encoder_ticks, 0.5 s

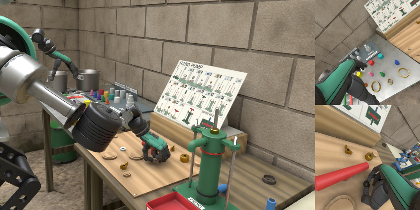R joints 55 40 -72 92 22 -83 94, 547 -216 1, -1 -1 -100, 77 -64 0, 9, tips 18 29 107, 18 63 108, 6 43 67, -10 41 60, -22 41 54. L joints -10 55 34 138 59 -90 23, 384 349 241, 0 0 -100, -100 0 0, 96, tips 15 12 123, 21 -106 124, 4 -106 125, -12 -107 122, -28 -104 102. Torso joints 263. Camera -24 -956 501, 58 77 -27, 81 -59 6
2676,2501,1225,3089,2297,1106,3118,9,18,29,107,18,63,108,6,43,67,-10,41,60,-22,41,54,1939,2676,2436,3618,2721,1021,2314,96,15,12,123,21,-106,124,4,-106,125,-12,-107,122,-28,-104,102,263

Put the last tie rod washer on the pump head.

2704,2555,1271,3169,2344,1049,3076,5,17,31,105,19,59,107,6,43,67,-10,41,59,-21,41,54,1939,2676,2436,3619,2721,1021,2314,96,15,12,123,21,-106,124,4,-106,125,-12,-107,122,-28,-104,102,263
